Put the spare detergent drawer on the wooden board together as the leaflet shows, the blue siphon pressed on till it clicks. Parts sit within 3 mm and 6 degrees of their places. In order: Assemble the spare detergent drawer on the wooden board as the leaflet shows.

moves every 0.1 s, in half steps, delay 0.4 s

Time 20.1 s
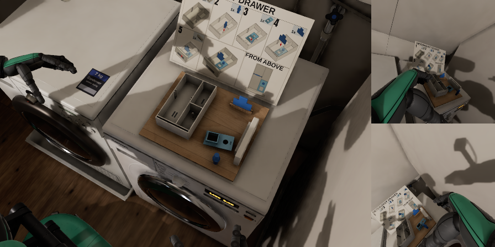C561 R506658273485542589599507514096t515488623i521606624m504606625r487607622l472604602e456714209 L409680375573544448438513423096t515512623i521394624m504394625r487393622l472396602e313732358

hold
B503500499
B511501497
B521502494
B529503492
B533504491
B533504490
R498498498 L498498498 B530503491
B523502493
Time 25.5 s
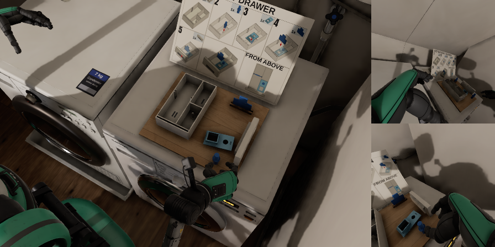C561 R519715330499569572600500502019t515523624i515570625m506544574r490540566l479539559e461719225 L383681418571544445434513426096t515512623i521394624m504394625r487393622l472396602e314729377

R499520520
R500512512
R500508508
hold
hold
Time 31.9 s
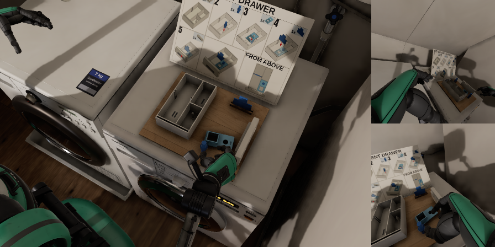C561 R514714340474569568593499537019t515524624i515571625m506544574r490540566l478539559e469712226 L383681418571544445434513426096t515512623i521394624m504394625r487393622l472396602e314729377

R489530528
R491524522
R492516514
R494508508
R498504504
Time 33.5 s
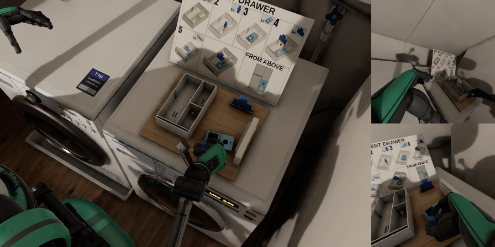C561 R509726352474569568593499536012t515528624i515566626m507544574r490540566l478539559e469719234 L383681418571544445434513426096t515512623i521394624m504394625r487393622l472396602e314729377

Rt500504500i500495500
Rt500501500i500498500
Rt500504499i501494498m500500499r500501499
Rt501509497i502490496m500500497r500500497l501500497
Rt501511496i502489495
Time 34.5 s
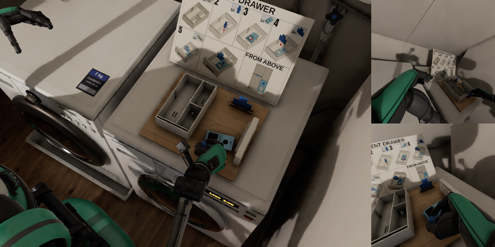C561 R509726352474569568593499536002t515533624i516557625m507544571r490540563l479539557e469719234 L383681418571544445434513426096t515512623i521394624m504394625r487393622l472396602e314729377

R500498500l499501499
R500488500m500500499r499502500
R498474500
R498454506
R495436518
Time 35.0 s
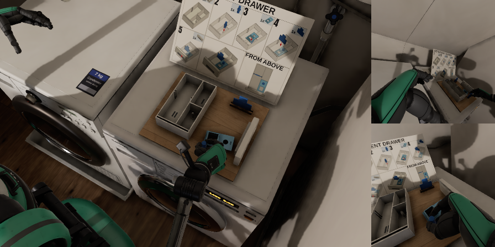C561 R509726352474569568593499536002t515534624i516558626m507544567r491540559l479540554e469719234 L383681418571544445434513426096t515512623i521394624m504394625r487393622l472396602e314729377

R487432544
R478440571500498500500
R473458591
R469476597t501505499
R471498587
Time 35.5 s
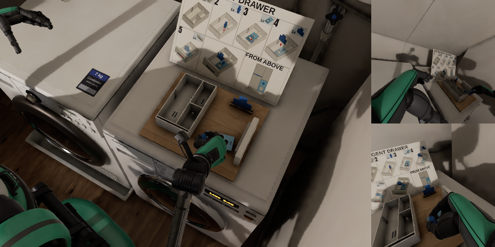C561 R508715355474569568593499536002t515533624i516558626m507544566r490542559l478541554e472717237 L383680418571544445434513426096t515512623i521394624m504394625r487393622l472396602e314729377

R476518567t502507498i501493497r500500499
R487526538500500500500t502508497i501492497m500500499l501500499
R495522516t501510497i501491497m500501498r500501498
R498512504t501508498i501492498r500501498l500501498
Rt500505499i500495499m500500499l500500499
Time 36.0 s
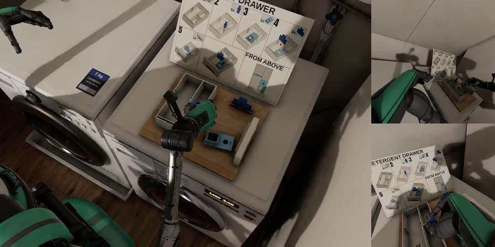C561 R501708378473569567593499537003t515533624i516557626m507544566r490542559l478541554e477718261 L383681418571544445434513426096t515512623i521394624m504394625r487393622l472396602e314729377

Rm500499501r500499500l500500501
R500500498r500499501
Rm500500502r500499502
R504504498500500502500
R506508500500500504500
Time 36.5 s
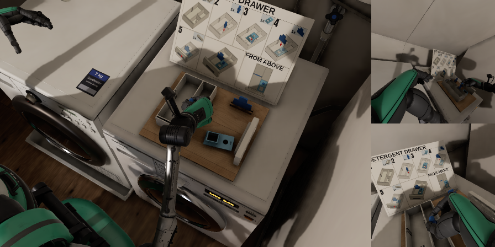C561 R500712382473569567593499537003t516533624i516557626m507545565r490543557l478541552e475720265 L383681418571544445434513426096t515512623i521394624m504394625r487393622l472396602e314729377

R506510500500500504500
R504510500
R502510498
R500510498
R500510500e500498494
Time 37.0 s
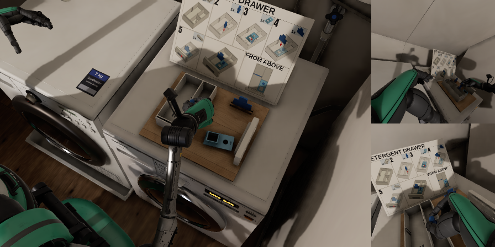C561 R501714381472569567593501537003t515533624i516558626m507545567r490541559l478541553e475720265 L383681418571544445434513426096t515512623i521394624m504394625r487393622l472396602e314729377

R500512500
R500510500
R498512500
R498510500
R500512500
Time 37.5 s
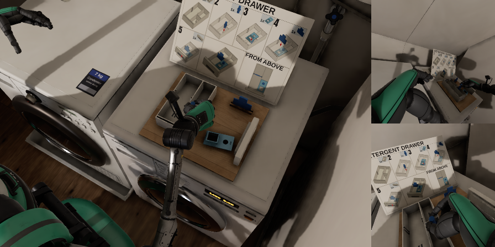C561 R501717381472568567593501537003t515533624i516557626m507545567r490541559l478541553e474720264 L383680418571544445434513426096t515512623i521394624m504394625r487393622l472396602e314729377

R500512498
R500512498
R500510500
R500510500
R500510500
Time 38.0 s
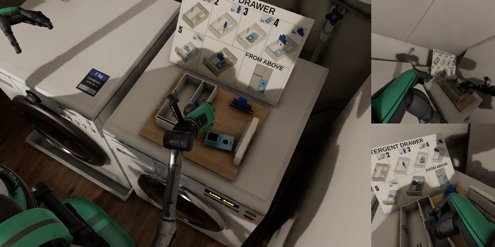C561 R501720381472569567593501537003t515533624i516558626m507545567r490541559l478541553e474721263 L383681418571544445434513426096t515512623i521394624m504394625r487393622l472396602e314729377

R500510500
R498508500
R500506500
R500504500
hold
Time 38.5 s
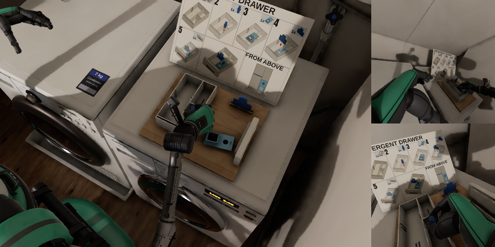C561 R501723381472569567593501537003t515533624i516558626m507545567r490541559l478541553e473722262 L383681418571544445434513426096t515512623i521394624m504394625r487393622l472396602e314729377

hold
Rt500507498i501493497l501499501
R500506498t501511497i502489496m500500499r500500499l501500500
R500508498t501513496i502487495m500500498r500501498l500500499
R500510498t501514495i502486495m500500497l500501498
R500510500t501516495i503484494r500501498
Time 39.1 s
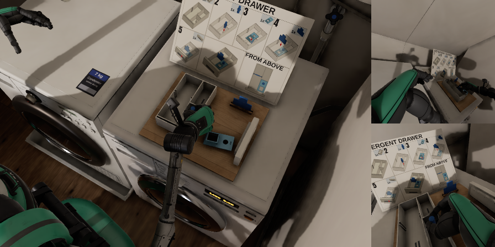C561 R501724382472568567593501537003t515533624i516557626m507545567r490541559l478541553e472723262 L383681418571544445434513426096t515512623i521394624m504394625r487393622l472396602e314729377

R500512500t501519493i503481492l500501499
Rt501521492i504479491m500500499r500501499l500500499
R500512498t501524490i504477489l500500499
Rt502526489i505475487
Rr500500499
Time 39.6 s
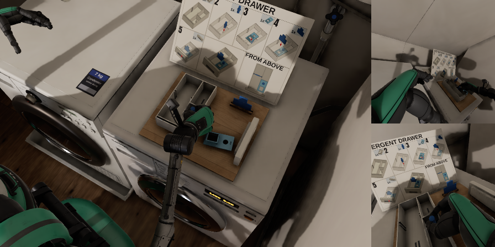C561 R501725382472568568593501537001t516535624i516556625m507545564r490542557l478541552e472723262 L383681418571544445434513426096t515512623i521394624m504394625r487393622l472396602e314729377

Rt501525489
Ri504475488
R502500500500500500500t501519493i503481492
Rt500507498i501493498
R502504500498500502500t501499500i501500500
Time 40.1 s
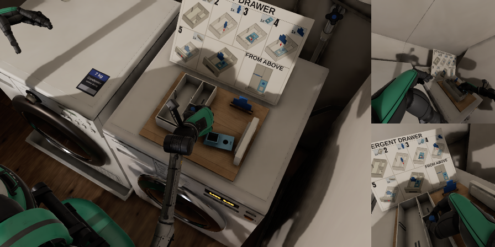C561 R501725382472568568593501537000t517536623i517555625m507545563r490543556l478542551e472723262 L383681418571544445434513426096t515512623i521394624m504394625r487393622l472396602e314729377

R500504498t501499500i501501500
R500502498t500499500i500502500
R504490488t500498500
R509476476500502500500
R514468452500512500500t499492500i499509500m500500502r500499502l500499502
R520466429502524500500t498485500i499517499m500500504r500499504l500499503
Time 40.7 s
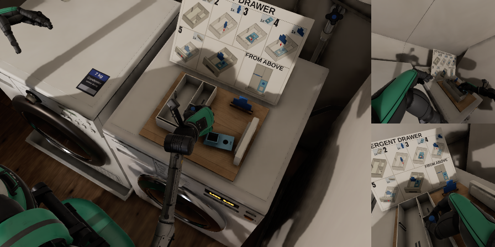C561 R501725381472568567593502537002t517534624i517557625m507545563r490543556l478542551e472723262 L383681418571544445434513426096t515512623i521394624m504394625r487393622l472396602e314729377

R519476415502538500500t498481500i499522499m500499504r500497505l501497504
R519486415500546500500t499486500i499516500m499499508r500498506l501499505
R521496421500550500500i500508500m499499507r500500504
R526504427500550500500t500498500r500501504l500500503
R520510435500546500500r500500502
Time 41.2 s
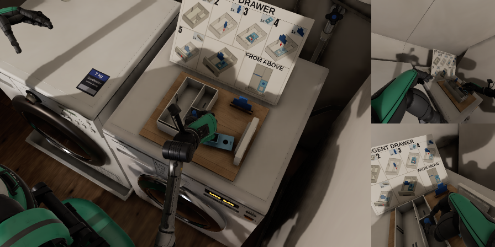C561 R504720372478568570596502529014t516526624i516566625m507545565r490542558l478541552e472722255 L383681418571544445434513426096t515512623i521394624m504394625r487393622l472396602e314729377

R512512446500538498500m500500501r500500502l500500502e483508481
R505512464500524498500r500499501
R499512480500512500500
R498508492500506500500
hold
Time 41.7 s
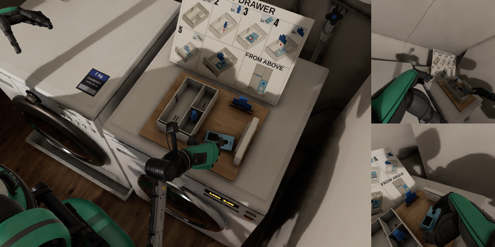C561 R511719351509567573599502486035t515512624i516582625m506543573r490541565l478539558e467725244 L383681418571544445434513426096t515512623i521394624m504394625r487393622l472396602e314729377

hold
R500500500
R500502502
R502506508
R505512516
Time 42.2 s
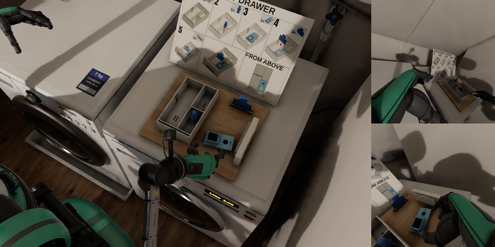C561 R512721346519567572596501474035t515512624i516582625m506543574r490540566l478539559e464726242 L383681418571544445434513426096t515512623i521394624m504394625r487393622l472396602e314729377

R507524526500500498500
R509532536500500496500
R509534540
R509534538
R507530532
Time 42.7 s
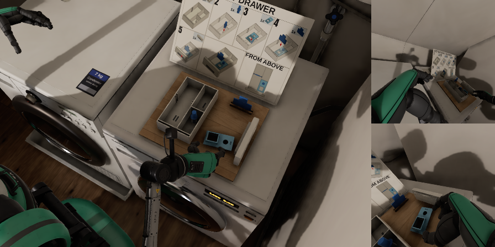C561 R512723348519567572596501474035t515512624i516582625m506543574r490540566l478539559e464727243 L383681418571544445434513426096t515512623i521394624m504394625r487393622l472396602e314729377

R507522524
R505514516
R502508508
R500504504
hold
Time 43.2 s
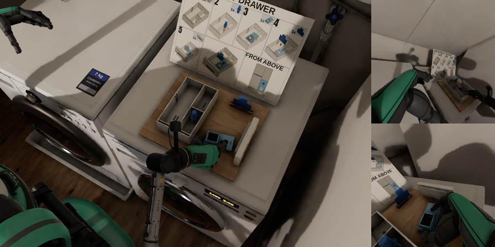C561 R515732358520567572596499474035t515512624i516582625m506543574r490540566l478539559e463730251 L383681418571544445434513426096t515512623i521394624m504394625r487393622l472396602e314729377

hold
Rt500503500i500497500
Rt500505500i500495500
hold
Rt500504500i500496500
Rt500504500i500496500
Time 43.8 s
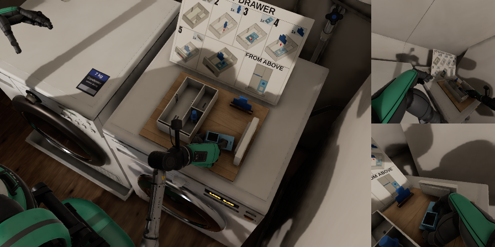C561 R516734360520567572596499474035t515512624i516582625m506543574r490540566l478539559e463731253 L383681418571544445434513426096t515512623i521394624m504394625r487393622l472396602e314729377

hold
Rt500503500i500496500
Rt499503500
Rt499503500i499497500
Rt500504500i499497500
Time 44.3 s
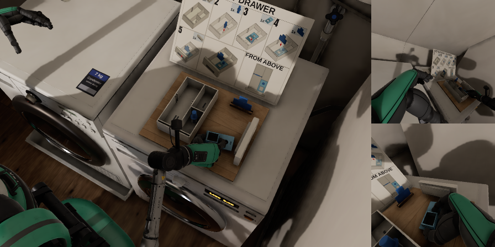C561 R516734360520567572596499474025t515519624i516575625m506543574r490540566l478539559e463731253 L383681418571544445434513426096t515512623i521394624m504394625r487393622l472396602e314729377

Rt501500500i499501500
Rt501506499i501495499m500500499
Rt501512498i502488498m500500497r500500497l501500497
Rt501516496i502483496
Rm500500497r500500497
Rt501517496i502484496m500500497r500500497l501501498
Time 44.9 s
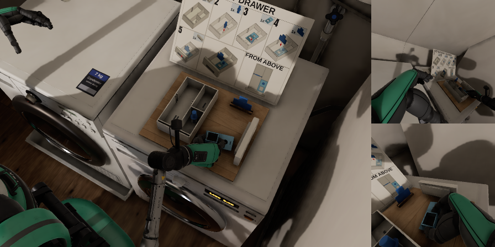C561 R516734360520567572596499474022t515521624i515573625m506543574r490540566l478539559e463731253 L383681418571544445434513426096t515512623i521394624m504394625r487393622l472396602e314729377

Rm500500497r500500497l501501498
Rm500500497l500500498
Rm500500497r500500497l500500498
R500498500
R500488500m500500497r500501497l500501498e508494500
R498474500e512492502
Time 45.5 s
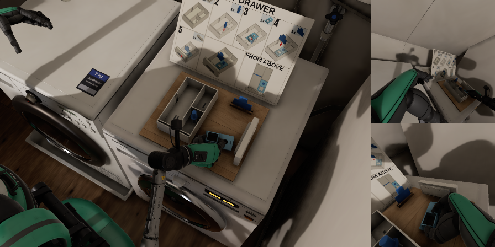C561 R516734360520567572596499474019t515523624i516571625m506543569r490540561l479540555e463731253 L383681418571544445434513426096t515512623i521394624m504394625r487393622l472396602e314729377

R498456500500492500500e518486501
R496442502500484500500m500501499r499501499l500501499e522480495
R492442506500470500500
R488450508500456500500
R486462508500450500500m500501499r500502499l500500499
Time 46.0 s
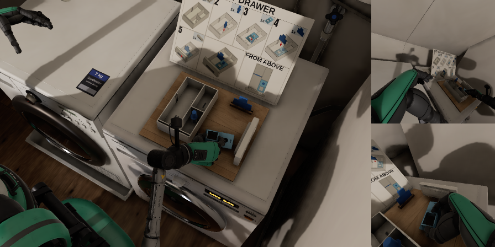C561 R515730360520567572597499474019t515523624i516571625m506543564r491541557l479541552e464730254 L383681418571544445434513426096t515512623i521394624m504394625r487393622l472396602e314729377

R484468509500448500500
R484474509500448500500
R484478509502450500500
R484480511502450500500
R484484511500450500500
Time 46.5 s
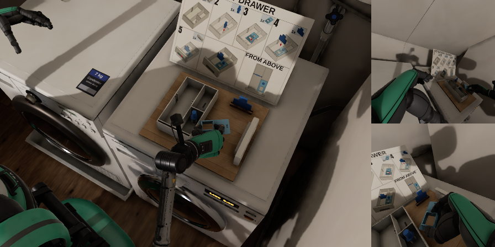C561 R511717362494567574600499509019t515523624i516571625m506545563r490542556l478542551e471723249 L383681418571544445434513426096t515512623i521394624m504394625r487393622l472396602e314729377

R484488513500450502500
R484490513500450502500
R482494515500450500500
R480498515500452500500
R480506515500458500500
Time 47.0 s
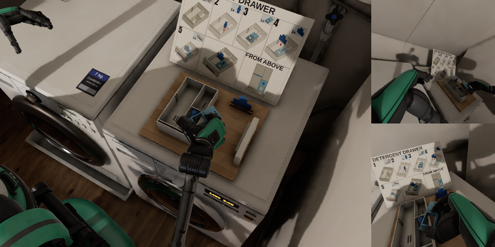C561 R505712365462568563585499553020t515523624i516571625m506545563r490543556l478542551e477714246 L383681418571544445434513426096t515512623i521394624m504394625r487393622l472396602e314729377

R484512513502464500500
R488518506502478500500
R492518502500492500500
R496512500
hold
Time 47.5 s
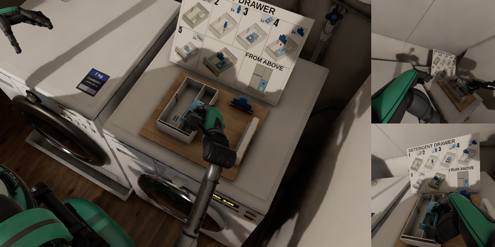C561 R500712368439567541555499583020t515523624i516571625m506545563r490543556l478542551e480712256 L383681418571544445434513426096t515512623i521394624m504394625r487393622l472396602e314729377

hold
hold
R500502500500500498500
R500506498498500498500
R498510498
R498510498498502500500
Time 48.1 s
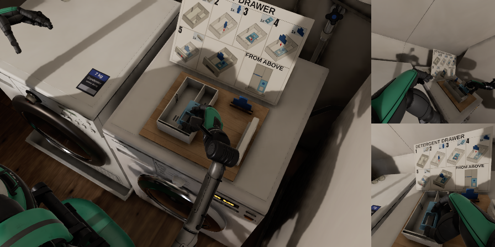C561 R498715368436567537549499587020t515523624i516571625m506545563r490543556l478542551e480713259 L383681418571544445434513426096t515512623i521394624m504394625r487393622l472396602e314729377

R500510500
R500510500
R500512500
R500512498
R500512498
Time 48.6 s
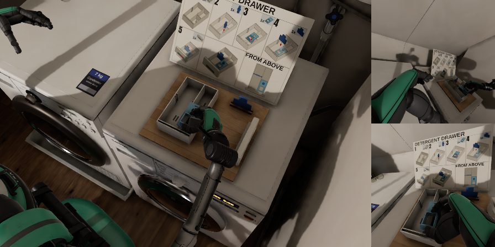C561 R498718368437568537550500587020t515523624i516571625m506545563r490543556l478542551e479713258 L383681418571544445434513426096t515512623i521394624m504394625r487393622l472396602e314729377

R500510500
R500510500
R500510500
R500508500
R500506500
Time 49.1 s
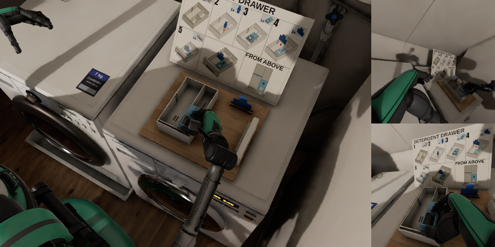C561 R498721368437568537550500587020t515523624i516571625m506545563r490543556l478542551e479714258 L383681418571544445434513426096t515512623i521394624m504394625r487393622l472396602e314729377

hold
hold
Rt502513497i501487497
Rt501505499i500495499
Rt500499500i500501500
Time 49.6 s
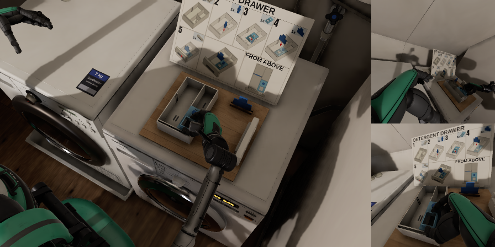C561 R498723368437568537550500587020t515523624i516571625m506545563r490543556l478542551e478715258 L383681418571544445434513426096t515512623i521394624m504394625r487393622l472396602e314729377

Rt500499500i500501500
Rt500498500i500502500
Rt500498500i500502500
hold
Rt500498500m500500501r500500501l500500501
Rt500498500m500499504r500499504l500499503
R506492496r500498503
R514482492r500500502
R524466487m500500504r500500502l500500502
R530452485i499501500m500500505r500500503
R524454487m500500506r500500503l501498503
R512466494t500499500r500500502l501498503
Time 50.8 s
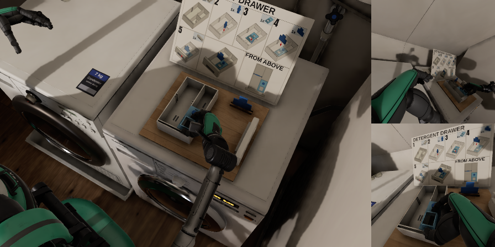C561 R498723368437568537550500587026t515519624i516575625m506544566r490542559l478541553e478715258 L383681418571544445434513426096t515512623i521394624m504394625r487393622l472396602e314729377

R504482498m500500503r500500502l501499503
Rr500500502
Rr500500502l500500502
hold
Rr500499501
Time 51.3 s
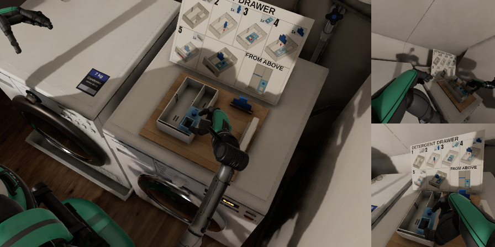C561 R504713365437568537550500587026t515518624i515575625m506544573r490542562l478539557e481711259 L383681418571544445434513426096t515512623i521394624m504394625r487393622l472396602e314729377

Rt500497501i500504501m500500503
Rt500489502i502511502m499502519
Rt500479501i503521501m498522541r500500501
Rt500475498i506524498m499547546r500499501
Rt500481497i504516498m500559531
Ri505510498m502538511
Rm502521500
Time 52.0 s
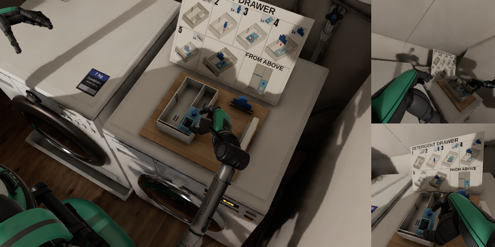C561 R504712365437568537550500587033t515514625i515580626m506543579r490541565l478539559e481710259 L383681418571544445434513426096t515512623i521394624m504394625r487393622l472396602e314729377

hold
hold
R502496506496498492500t500504501i501498500m500499500
R504494512491498484500t500511501i501493501m500492500
R509492526483500471500t500516501i500488500m500487500
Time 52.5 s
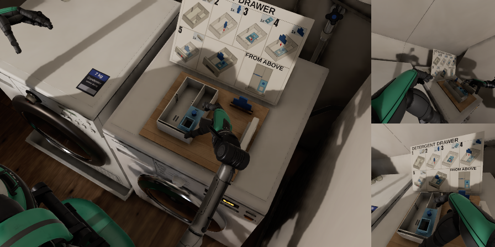C561 R504712365437568537550500587096t515489623i523605624m506601626r490540566l478539559e481711259 L383681418571544445434513426096t515512623i521394624m504394625r487393622l472396602e314729377

R511490536477500459500t500514500i500492499m500488500
R513486544472498449500t500512500m500488500
R516488546470498445500t500513500i500494499m500488500
R518488547470500443500t500514500i500489500m500488500
R518490547470500443500t500513500i500487500m500488500
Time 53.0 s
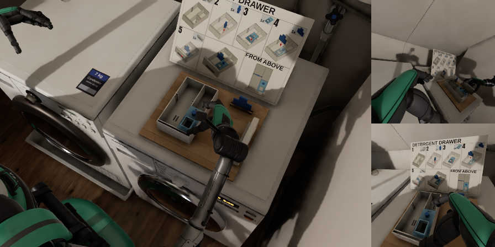C561 R506712367445578531549500587084t515498624i524596627m506598625r490540566l478539559e483707262 L383681418571544445434513426096t515512623i521394624m504394625r487393622l472396602e314729377

R518492549468500441500t500510500i500488500m500488500
R518494549468500441500t500508500i500488500m500488500
R518496549470498441500t500501500i500488500m500495500
R520498549470498443500t500502500i500495500m500495500
R524500549470498443500t500503500i500495500
